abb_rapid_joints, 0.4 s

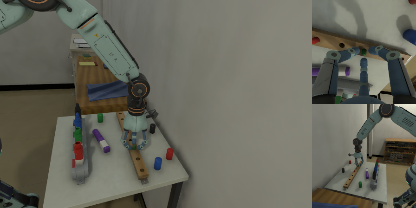R joints 8 45 89 1 39 95, 540 -80 42, 0 -1 -100, -24 -97 1, 24, tips 0 -20 147, 18 10 147, -17 10 147. Torso joints 289. Base. Camera 375 -611 519, 36 81 -46, 93 -35 11
MoveAbsJ [7.9,44.9,89.2,1.0,38.7,95.0], vmax, fine, tool0;
g_MoveTo 24.1;
Set_thumb [0.0,-19.9,146.5];
Set_index [17.9,9.9,146.7];
Set_middle [-17.3,9.8,146.6];
Set_torso [289.4];
Set_base [0.0,0.0,0.0];

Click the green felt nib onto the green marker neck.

MoveAbsJ [7.9,45.6,89.1,1.0,37.9,95.0], vmax, fine, tool0;
g_MoveTo 18.1;
Set_thumb [0.0,-14.9,146.5];
Set_index [12.9,7.9,146.7];
Set_middle [-13.2,7.8,146.6];
Set_base [0.0,-0.1,0.0];
